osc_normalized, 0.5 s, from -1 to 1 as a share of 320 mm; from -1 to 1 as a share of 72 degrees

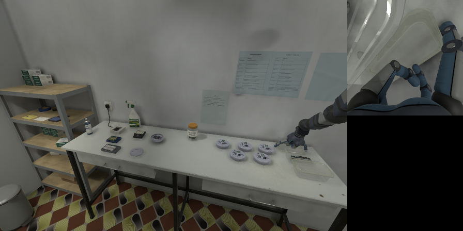R 480 -16 8, 35 0 -94, 94 -2 35, 0, tips 0 27 99, 94 0 143, 0 38 147, -94 0 143. Base. Camera -656 526 693, 88 26 -40, 28 -96 -2

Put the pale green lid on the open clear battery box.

[0.000, 0.000, 0.016, 0.000, 0.000, 0.000, 0.99, 0.000, 0.000, 0.000, 0.000, 0.000, 0.000, 0.000, 0.000, 0.000, 0.000, 0.000, 0.000, 0.000, 0.000, 0.000]
